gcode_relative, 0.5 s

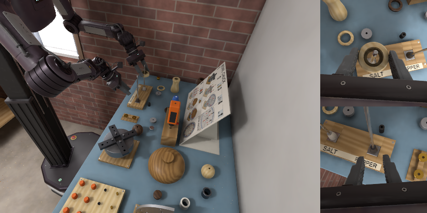R 433 -29 100, 65 5 -76, 7 -100 0, 32. L 529 91 145, 50 -36 -79, -58 -82 0, 54. Base. Camera 484 -788 680, 13 73 -67, 99 -11 8

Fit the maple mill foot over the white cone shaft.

T2 G91 G1 X0.6 Y-0.4 Z-83.4 A0.0 B0.0 C0.0 S48.4
